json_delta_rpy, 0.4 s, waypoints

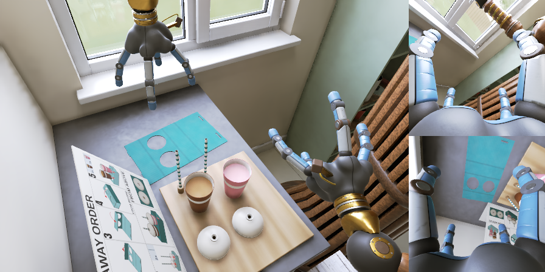R 739 -129 1138, 0 0 -100, 0 100 0, 195, tips 0 -110 179, 109 0 179, 0 109 179, -109 0 179. L 321 103 1140, 0 -100 5, 4 5 100, 195, tips 0 110 179, 110 0 179, 0 -110 179, -110 0 179. Base. Camera 628 514 1585, -4 -67 -74, -100 5 1

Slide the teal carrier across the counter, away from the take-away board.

{"right": {"position": {"x": -0.2, "y": 0.1, "z": 0.4}, "thumb": {"thumb_x": 0.0, "thumb_y": 0.1, "thumb_z": 0.0}, "middle": {"middle_x": 0.0, "middle_y": -0.1, "middle_z": 0.0}}, "left": {"position": {"x": -12.0, "y": -32.5, "z": -23.2}, "rotation": {"roll": -3.0, "pitch": 1.1, "yaw": 3.6}}, "base": {"forward": 0.0, "left": 0.1, "turn_left": 0.0}}
